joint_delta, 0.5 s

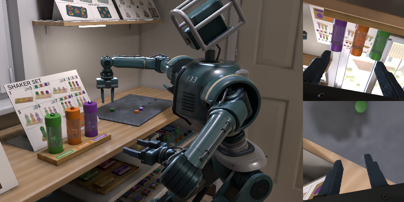R joints 94 95 -90 96 90 -94 90, 340 -555 99, 0 0 -100, -100 -1 0, 39. L joints 66 36 -128 135 -61 -68 -71, 313 -18 68, 66 -75 0, 75 66 -1, 78. Torso joints 274. Base. Camera 530 1021 558, -26 -93 -28, -96 26 1

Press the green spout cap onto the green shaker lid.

R466530448364505585328500 L321802537549196632605500 B500500500
